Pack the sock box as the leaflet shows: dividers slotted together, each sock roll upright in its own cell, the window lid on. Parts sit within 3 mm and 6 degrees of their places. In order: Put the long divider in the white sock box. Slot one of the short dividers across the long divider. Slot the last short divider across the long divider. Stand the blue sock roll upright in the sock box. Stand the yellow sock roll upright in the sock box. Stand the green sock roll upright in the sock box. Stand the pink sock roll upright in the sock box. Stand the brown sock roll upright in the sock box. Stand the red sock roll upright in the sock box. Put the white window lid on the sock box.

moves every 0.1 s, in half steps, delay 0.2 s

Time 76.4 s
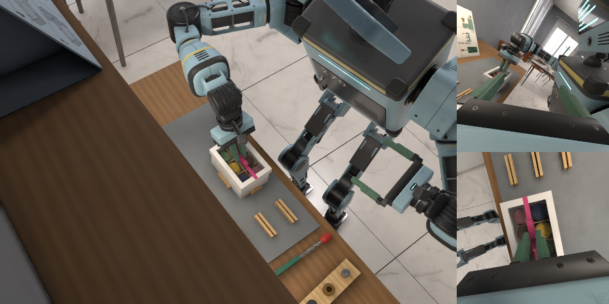C558 R509781429521595478417506444013e471732512 L583728396430507572566466567110e662785381

R502506505
R501508503
R500512500497500501500
R502514501493500502500
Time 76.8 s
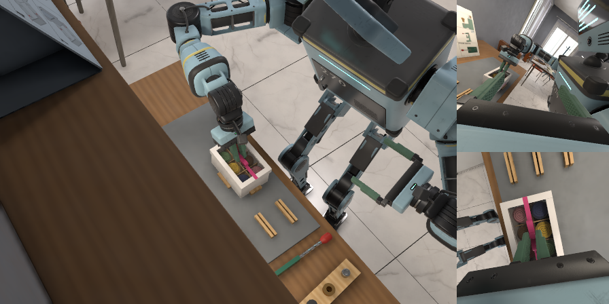C558 R509782430521595478417505444013e470733513 L583728396430507572566466567110e662785381

R501514503490500503500
R499514502490500503500
R500514500495500502500
R501512498
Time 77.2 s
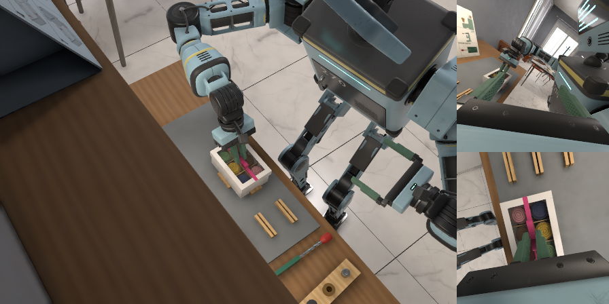C558 R509785430519594473417500444013e470735516 L583728396430507572566466567110e662785381

hold
hold
hold
R500502500499500497517
hold
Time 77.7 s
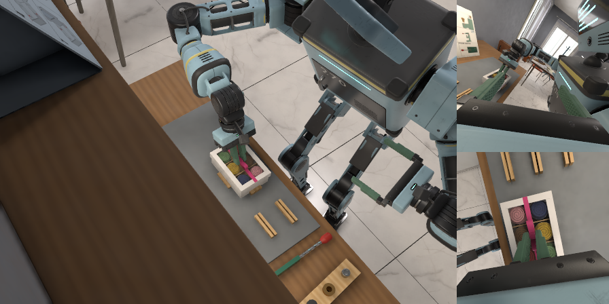C558 R509787430518594472417499444013e470736516 L583728396430507572566466567110e662785381

hold
R500500500500500500500
R500492500
R500480500
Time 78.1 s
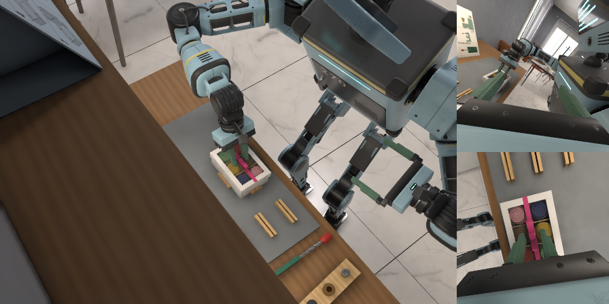C558 R509787430519594472417500444030e470736516 L583728396430507572566466567110e662785381

R499460504500500500540e497474501
R494434511e495460507
R488418517
R484416522
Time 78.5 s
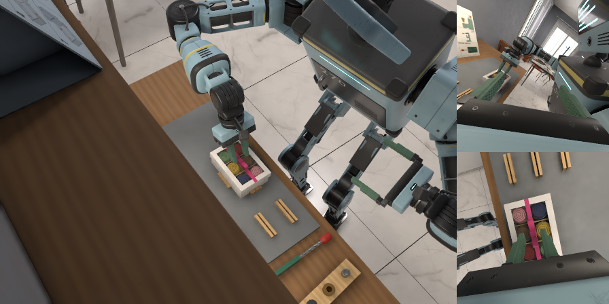C558 R509778431519594471417500444045e470731517 L583728396430507572566466567110e661785381

R485428520
R491452514502498501500
R495474507
hold
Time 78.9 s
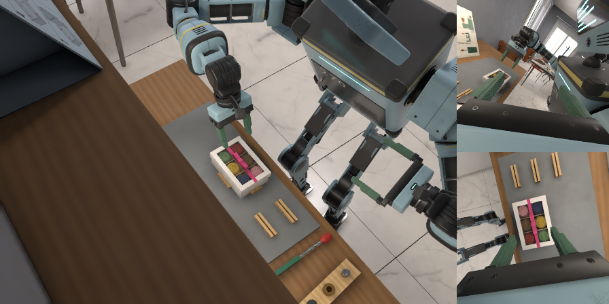C558 R506763435519594472417500444070e469725521 L583728396430507572566466567110e661785381

hold
hold
hold
hold
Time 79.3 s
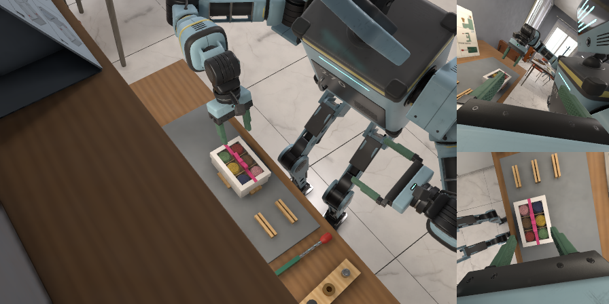C558 R506762435519594472417500444070e469724521 L583728396430507572566466567110e661785381

hold
hold
hold
hold
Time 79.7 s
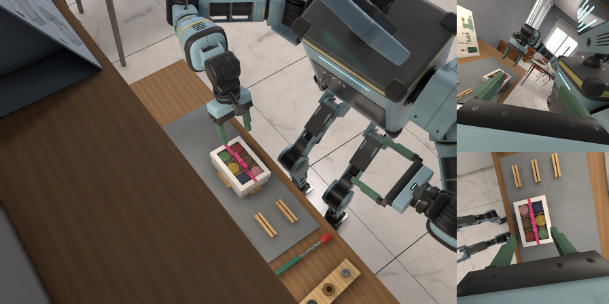C558 R506762435519594472417500444070e469724521 L583728396430507572566466567110e661785381

hold
hold
hold
hold
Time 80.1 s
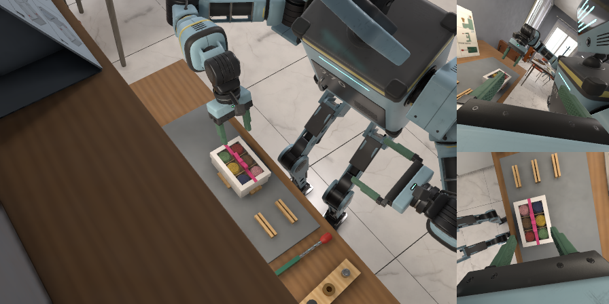C558 R506762435519594472417500444070e469724521 L583728396430507572566466567110e661785381

done
